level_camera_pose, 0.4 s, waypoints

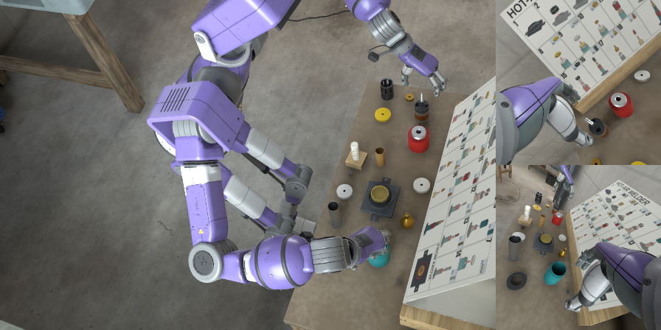R -32 1343 573, 1 100 0, 78 -1 63, 72, tips 15 3 124, 24 90 126, 7 90 126, -10 40 66. L 170 1378 1074, 2 100 -1, -86 3 52, 77, tips 15 -1 124, 24 -93 125, 6 -93 125, -10 -40 66. Base. Camera 1527, -20 82 53, 97 23 0
R492836393501600500578499563072t500500500i500500500m500500500r500500500 L542844519502600499414503552077t500500500i500500500m500500500r500500500 B500500500

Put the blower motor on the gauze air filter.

L543859518502600499414502552061t500491500i500509500m500509500
